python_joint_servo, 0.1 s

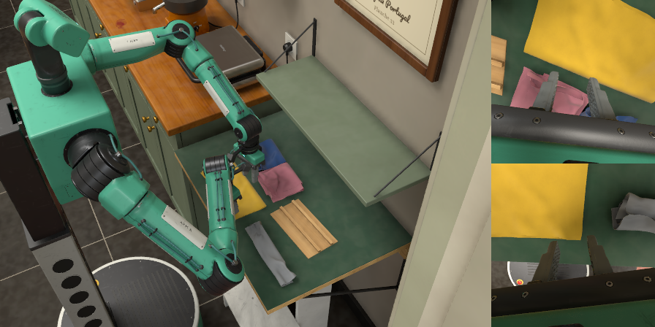R joints 35 38 -69 117 37 -90 56, 442 -143 61, 15 -1 -99, 23 -97 4, 38. L joints 85 3 -121 79 95 -55 -92, 554 -66 81, -5 -7 -100, -23 97 -6, 40. Torso joints 767. Base. Camera 25 -1251 1504, 28 63 -72, 89 -45 -5
right.servo_j([0.605, 0.664, -1.199, 2.039, 0.653, -1.578, 0.971])
right.gripper.move(0.038)
left.servo_j([1.487, 0.052, -2.108, 1.376, 1.664, -0.964, -1.605])
left.gripper.move(0.040)
torso.move(0.767)
base.move(0.000, 0.000, 0.000)

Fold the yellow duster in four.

right.servo_j([0.583, 0.655, -1.148, 2.003, 0.706, -1.569, 1.035])
right.gripper.move(0.041)
left.servo_j([1.434, -0.055, -2.076, 1.206, 1.726, -1.074, -1.794])
